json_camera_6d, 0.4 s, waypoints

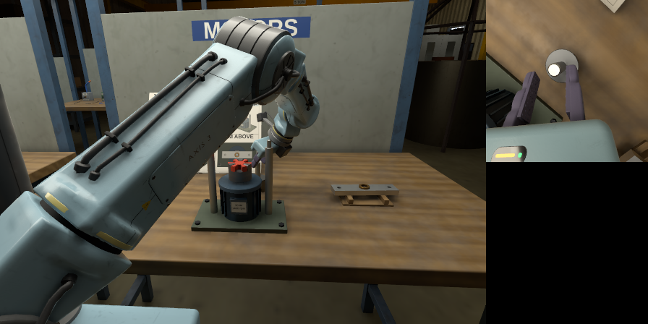R 61 -7 812, -40 64 65, 69 -26 68, 36. Base. Camera 364, -2 -94 -34
{"arm": {"position": [0.061, -0.007, 0.812], "rotation": [-0.603, -0.723, 0.337, 0.688, -0.258, 0.678], "gripper": 0.036}, "base": [0.000, 0.000, 0.000]}

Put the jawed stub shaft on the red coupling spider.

{"arm": {"position": [0.049, 0.021, 0.827], "rotation": [-0.607, -0.721, 0.335, 0.688, -0.265, 0.675], "gripper": 0.023}, "base": [0.000, 0.000, 0.000]}
